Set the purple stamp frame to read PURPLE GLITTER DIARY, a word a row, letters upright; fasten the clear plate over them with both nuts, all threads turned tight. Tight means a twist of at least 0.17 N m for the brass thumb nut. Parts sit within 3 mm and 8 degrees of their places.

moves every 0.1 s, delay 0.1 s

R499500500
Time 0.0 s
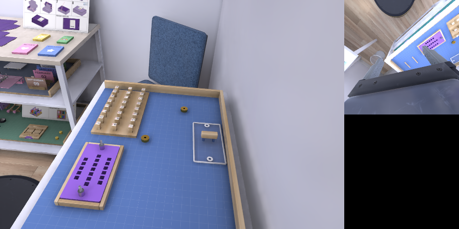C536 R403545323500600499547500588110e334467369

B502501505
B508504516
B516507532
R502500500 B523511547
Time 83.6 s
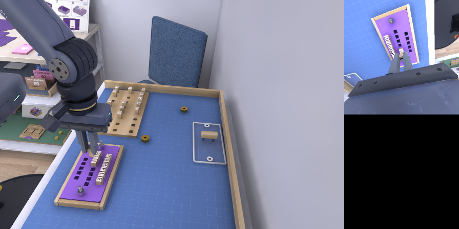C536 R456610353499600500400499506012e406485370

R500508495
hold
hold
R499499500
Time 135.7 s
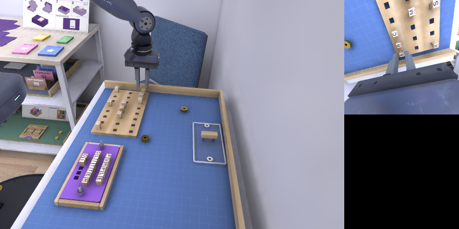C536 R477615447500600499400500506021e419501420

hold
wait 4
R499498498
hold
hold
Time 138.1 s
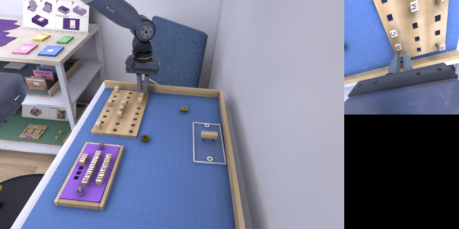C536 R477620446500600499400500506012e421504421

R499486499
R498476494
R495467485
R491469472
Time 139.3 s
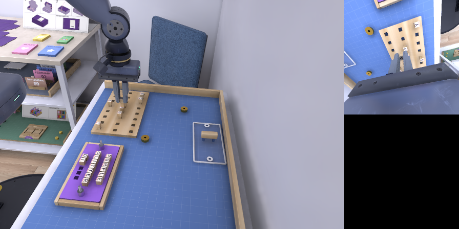C536 R464606402500600500400500506012e408484396

R484499449
R484499449
R484499449500501500500
R484499449
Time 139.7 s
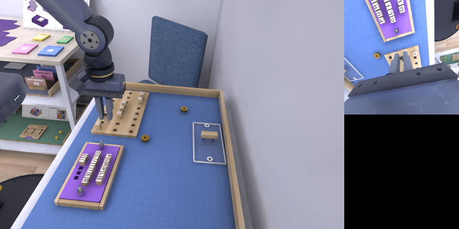C536 R456606380500600500400500506012e404481385

R485499450
R485502451
R485505453
R488509462
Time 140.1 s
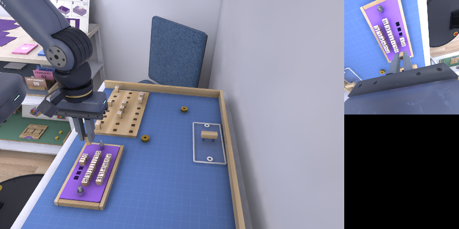C536 R450607359500600500400500507012e401481374

R493513476
R497512489
R498506497
hold
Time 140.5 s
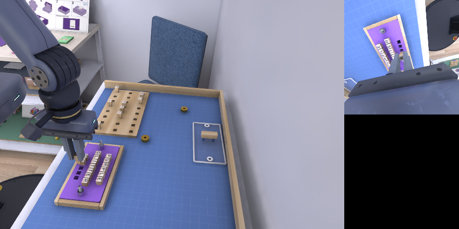C536 R448611352500600500400500507012e403483370

hold
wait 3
R500500501
hold
hold
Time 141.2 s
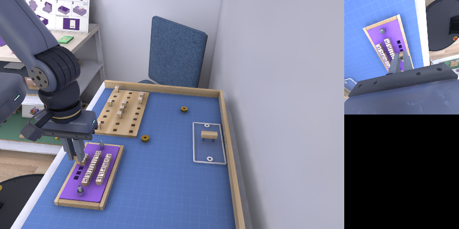C536 R448611352500600499400500507012e403483370

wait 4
R499505500
R499511499500499500500
R500512499
R500510500
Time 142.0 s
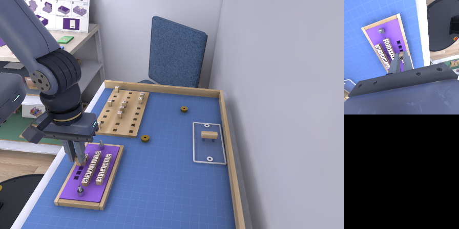C536 R448615352500600500400500506012e406485369

R499510500
R499511500
R499509500
R499506500
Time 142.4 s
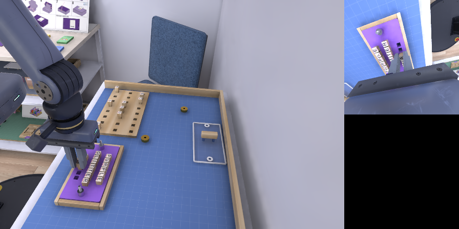C536 R448619352500600500400500506012e408488368

hold
hold
R499500500500500500510
R499500500500500500509
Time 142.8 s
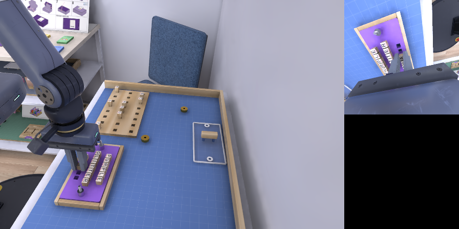C536 R448620352500600500400500506012e409488367

hold
hold
R500498500
R500491501
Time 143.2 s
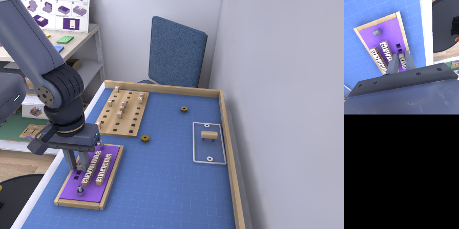C536 R448620352500600500400500506021e409488367

R500483505
R499479521
R500480537
R501488548
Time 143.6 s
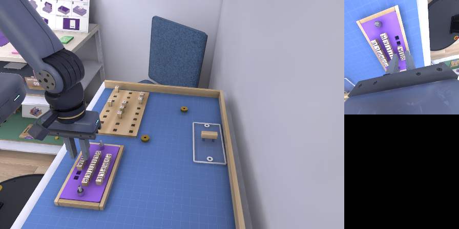C536 R448612361500600499400500506021e404483374

R501495552
R501499554
R501500554
R501500553
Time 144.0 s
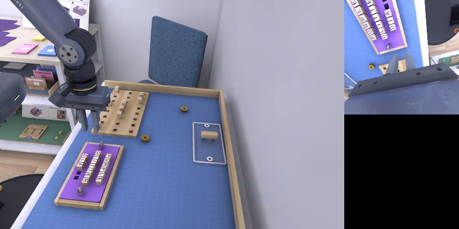C536 R450611384500600499400500506021e404481387

R501500553
R501500554
R501500553
R502500554
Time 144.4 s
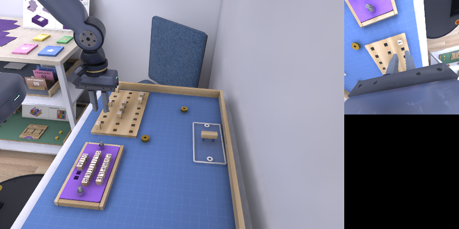C536 R450611408500600499400500506021e405482399

R502500553
R502500553
R501500552
R501501551
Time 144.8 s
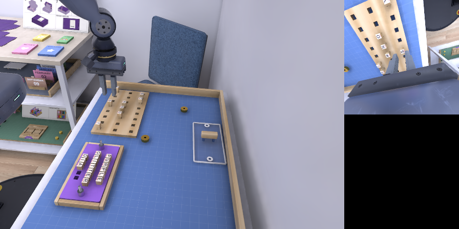C536 R452612431500600499400500506021e405485412

R501503547
R501507536
R501509522
R500505509
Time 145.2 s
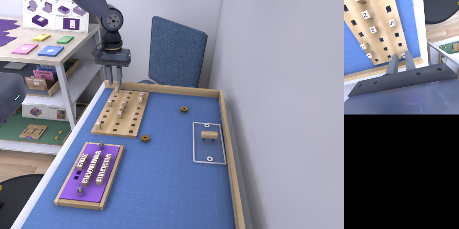C536 R453615448500600499400500506021e407490421

hold
hold
R500499499500500500500
hold
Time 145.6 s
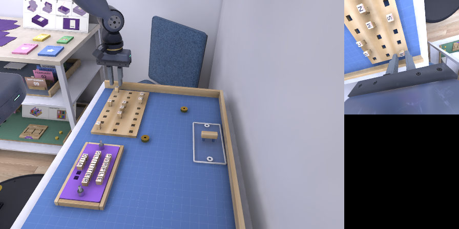C536 R453615448500600500400500506021e407490421

R499500499
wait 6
R500499498
hold
hold
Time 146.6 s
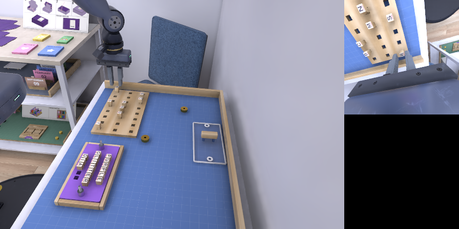C536 R453615448500600500400500506021e407490421

R499499499
hold
hold
R499499499
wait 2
R499505500
R499511500
R499512500
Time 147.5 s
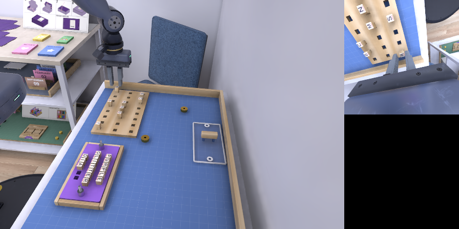C536 R452617448500600500400500506021e408492422

R499510499
R500505499
R500501499
hold
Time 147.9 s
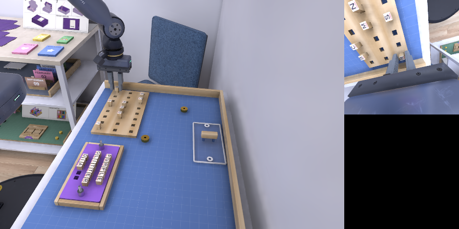C536 R452620448500600500400500506021e409493423

R499500499500500500479
hold
hold
hold
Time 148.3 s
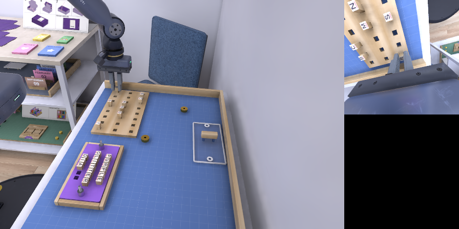C536 R452620448500600499400500506012e409493423

R499497499
R499490499
R499481498
R499471490
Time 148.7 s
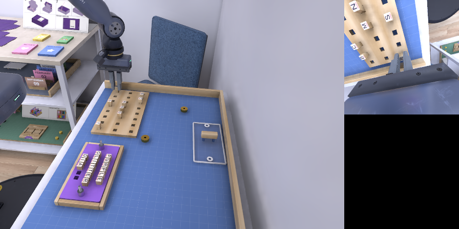C536 R452618448500600499400500506012e407491422

R499466478
R498475463
R498488452
R497496447
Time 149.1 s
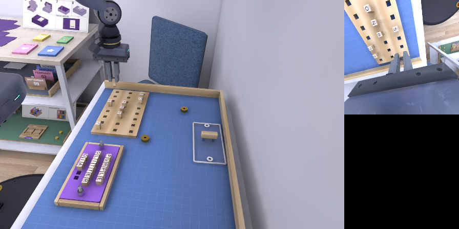C536 R452607436500600500400500506012e402483411

R497498446
R497499446
R498499447
R498500446
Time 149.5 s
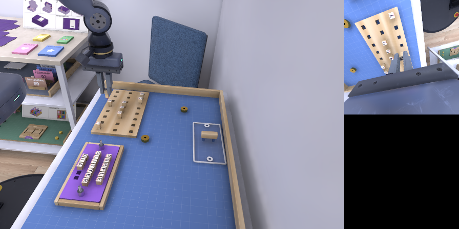C536 R451606413500600500400500506012e401480400

R498499446
R497499446
R497499446
R498500447
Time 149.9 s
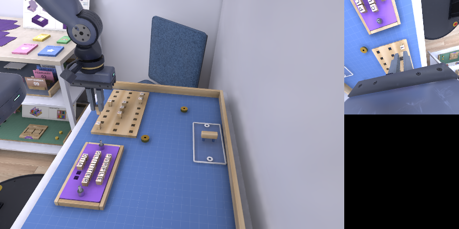C536 R450606390500600500400500506012e400478388

R498500447
R498499447
R497500447
R498503448
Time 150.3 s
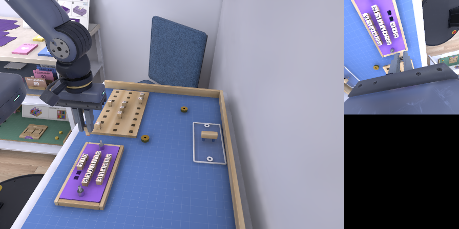C536 R448606367500600500400500506012e400479377

R498507453
R499511467
R499514482
R500509493500500499500
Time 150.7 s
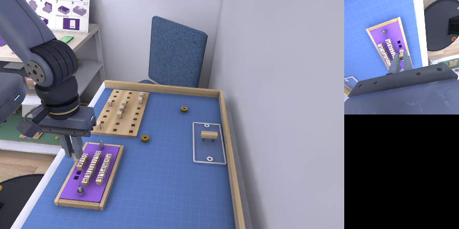C536 R448610349500600500400500506012e402483368

hold
hold
hold
hold
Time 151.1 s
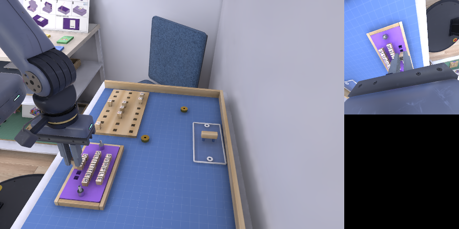C536 R448611348500600500400500506012e403483368

hold
R500500501
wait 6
R499505500
R499511499
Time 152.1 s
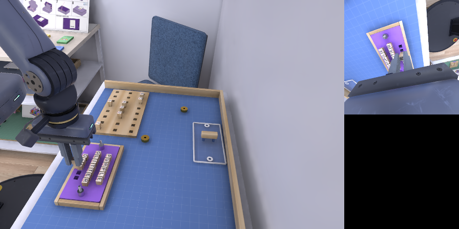C536 R448612348500600500400500506012e403484367

R499512499
R500510500
R500510500
R499511500
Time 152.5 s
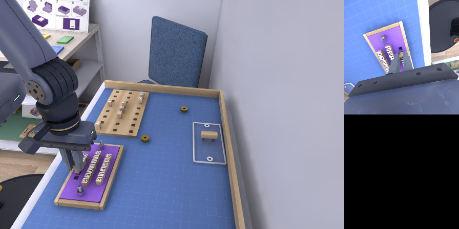C536 R448617348500600500400500506012e407487366

R499509500
R499506500
R499503500
hold
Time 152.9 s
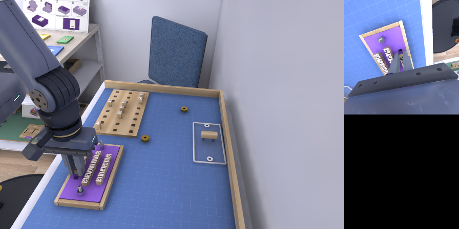C536 R448620348500600500400500506012e408489365

hold
R499500500500500501510
R499500500500500501509
hold
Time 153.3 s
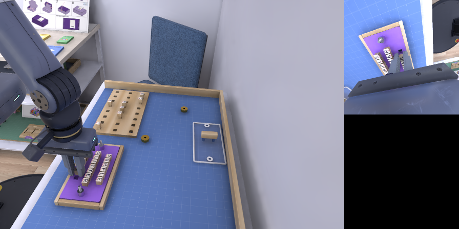C536 R448621348500600500400500506021e409489365

R499499500
R499498500
R499491501
R500483505
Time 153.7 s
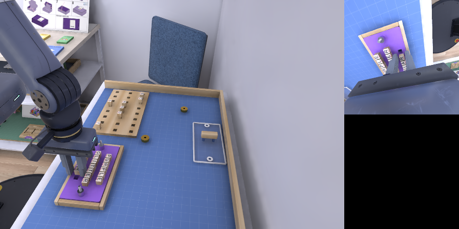C536 R448619348499600500400499506021e408488366

R500479519
R500480534
R500488545
R500495551
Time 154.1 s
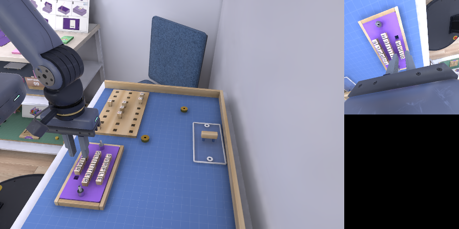C536 R448612361500600499400500506021e404482375

R501499552
R501500551
R500502549
R500504546
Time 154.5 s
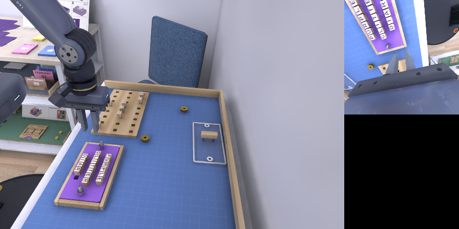C536 R449612384500600499400500506021e404481387

R500507533
R500509519
R500507508
hold
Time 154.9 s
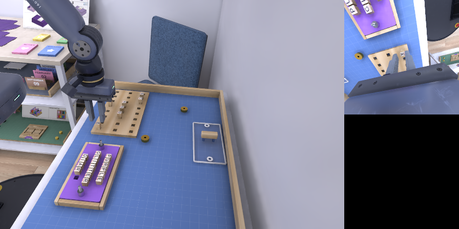C536 R449615394499600499400500506021e407483392

hold
hold
hold
hold
R499499499
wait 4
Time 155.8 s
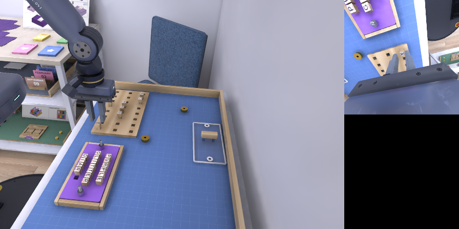C536 R449615394500600500400500506021e407483392

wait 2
R498506499
R498512498499501499500
R498513499
R499509500500500500500
R499505499
